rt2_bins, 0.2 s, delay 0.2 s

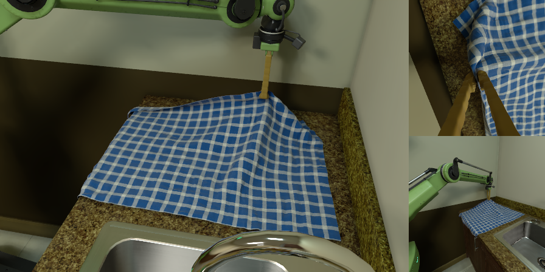R 909 480 1026, 0 -1 -100, 13 -99 1, 2. Camera 1025 -463 1555, -24 77 -59, 95 30 0

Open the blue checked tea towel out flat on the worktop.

0 128 128 128 128 128 128 255
